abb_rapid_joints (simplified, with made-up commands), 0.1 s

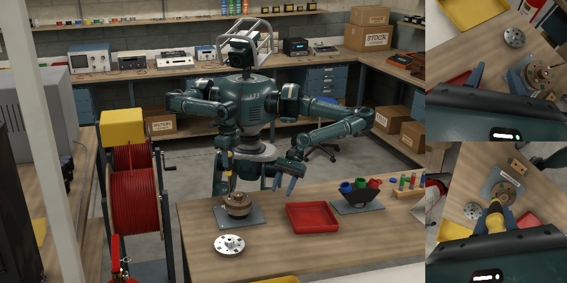R joints 104 2 -90 68 -78 96 -9, 490 45 253, 0 0 -100, -97 26 0, 29. L joints 88 74 -98 127 -129 48 48, 487 250 159, 67 -23 -71, -32 -95 0, 50. Torso joints 459. Base. Camera 1789 441 962, -86 -30 -42, -32 95 -3
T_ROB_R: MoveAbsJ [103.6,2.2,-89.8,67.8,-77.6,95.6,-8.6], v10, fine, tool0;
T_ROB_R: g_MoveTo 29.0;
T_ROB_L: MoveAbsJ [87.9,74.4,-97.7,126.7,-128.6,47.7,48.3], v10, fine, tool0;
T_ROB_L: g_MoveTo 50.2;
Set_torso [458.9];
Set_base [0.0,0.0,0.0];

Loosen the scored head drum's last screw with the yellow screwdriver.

T_ROB_R: MoveAbsJ [104.7,2.0,-91.3,67.8,-76.1,94.6,21.4], v60, fine, tool0;
T_ROB_R: g_MoveTo 0.0;
Set_base [0.0,0.1,0.0];
